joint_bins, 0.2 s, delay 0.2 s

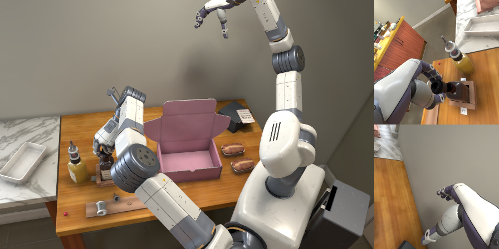R joints 141 51 -86 68 -87 108 -161, 495 -381 1355, 0 0 -100, 100 0 0, 96, tips 15 -12 123, 21 106 124, 4 106 125, -13 107 122, -28 104 102. L joints 116 0 -118 63 96 -105 127, 624 67 1022, 0 2 -100, -24 -97 -2, 28, tips 15 -26 124, 24 -68 125, 6 -69 125, -10 -43 56, -22 -42 51. Torso joints 612. Base. Camera 60 585 1900, 32 -64 -70, -85 -52 9

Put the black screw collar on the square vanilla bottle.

128 128 128 128 128 128 128 255 128 128 128 128 128 128 128 128 128 128 128 128 128 128 128 127 128 128 127 127 129 127 35 128 128 128 128 128 128 128 128 128 128 128 128 128 128 128 128 128 128 128
